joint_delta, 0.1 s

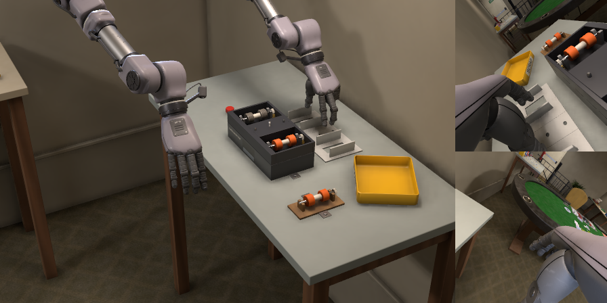R joints 41 -18 26 147 35 -151, 621 44 167, 0 0 -100, 100 0 0, 96, tips 15 -12 123, 26 105 124, 5 106 125, -16 106 122, -40 102 103. L joints -13 28 74 34 -26 -4, 352 497 77, 0 0 -100, -99 -11 0, 93, tips 15 7 124, 25 -99 126, 5 -102 125, -11 -40 66, -27 -38 59. Torso joints 761. Base. Camera 1946 -332 1124, -79 28 -55, 35 94 -2

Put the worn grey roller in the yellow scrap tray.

R498500504501501498500 L415498658371445652483t500490500i499508499m500510500r500500500l500500500 B500500500
